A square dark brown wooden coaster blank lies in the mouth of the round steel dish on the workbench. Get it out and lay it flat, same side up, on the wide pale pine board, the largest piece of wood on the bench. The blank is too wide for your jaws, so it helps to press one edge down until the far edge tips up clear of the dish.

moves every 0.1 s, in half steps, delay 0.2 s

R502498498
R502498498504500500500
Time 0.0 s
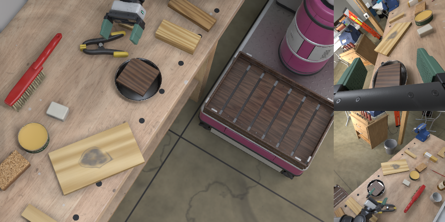C569 R478857441470517406413536534094e516854493

R501500496508502501500
R503500494517504504500
R505504491527508505500
R507504489535510504500
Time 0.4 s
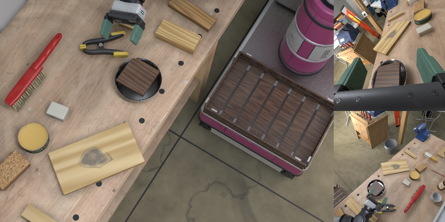C569 R478858441469522407413533537094e517852492

R507504489537510505500
R506504487539508505500
R505506489539510505500
R505504489539510505500
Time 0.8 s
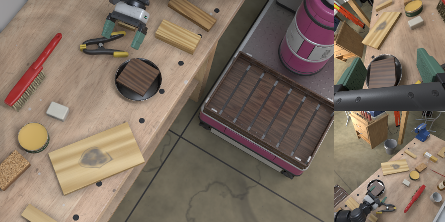C569 R479859439463540416415521548094e520846488

R507504489539510505500
R507504491539510505500
R507502491539510505500
R507502491539510505500
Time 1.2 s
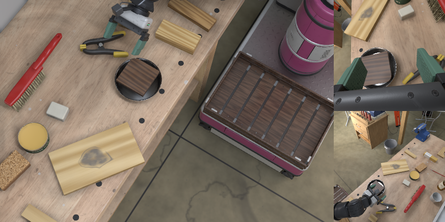C569 R480860437455562435418502558094e524837477

R507504489539510505500
R507502491539510505500
R505500491539510505500
R505500493539510505500
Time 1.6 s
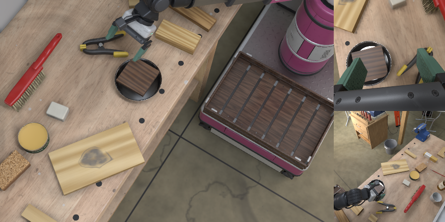C569 R481861435449575458423482561094e528832466

R507502493539510505500
R507500493539510505500
R507500493539510505500
R507498491539510505500
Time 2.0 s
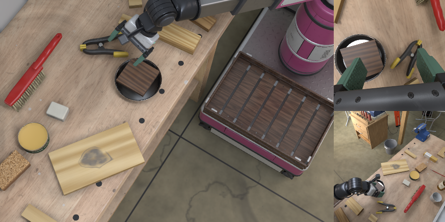C569 R482862434444581483428463559094e530830454

R507500493539510505500
R507498491539510505500
R507498493539510505500
R507496491539510505500
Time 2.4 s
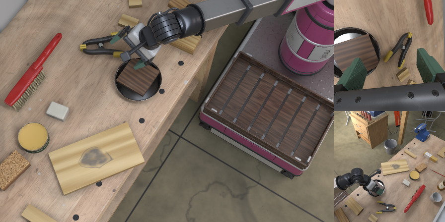C569 R484862433441580509434445551094e532830441

R507496493537508505500
R505496493531506504500
R503498496521506503500
R502498498512504500500
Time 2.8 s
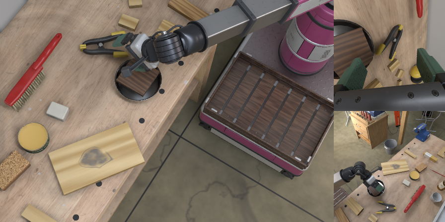C569 R485861431439573532439432539094e534832430

R502498500
hold
hold
R498500500
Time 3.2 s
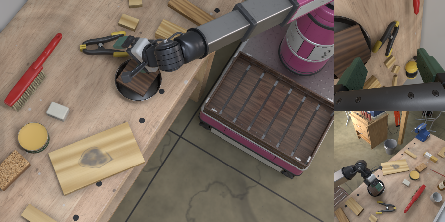C569 R485861431440571537439429537094e534833427

R487512506
R471526512
R454542518
R446552521
R460552517
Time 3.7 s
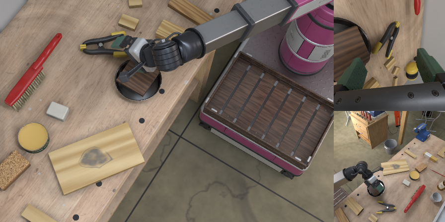C569 R481865433440571537439429537094e529838429

R479544511
R494534501
R498524498
R502520498
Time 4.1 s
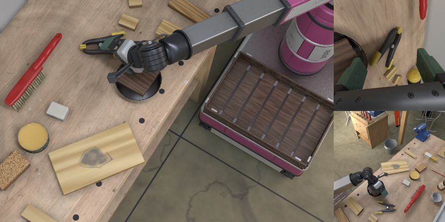C569 R474875436440571537439429537094e524846432

R506524497
R511530495
R515524490
R522514483
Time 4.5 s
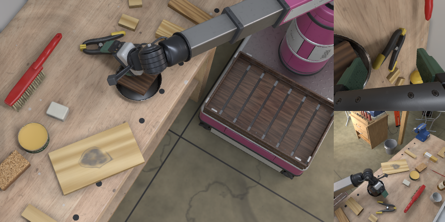C569 R475879436440571536439430537094e525850431

R526508481
R528504478
R526504479
R522504481
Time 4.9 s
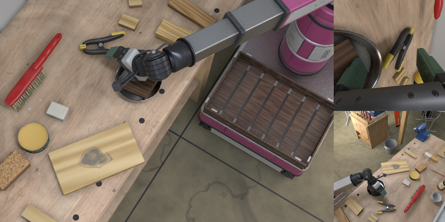C569 R479882432440571537439429536093e529852428

R516504486
hold
hold
hold
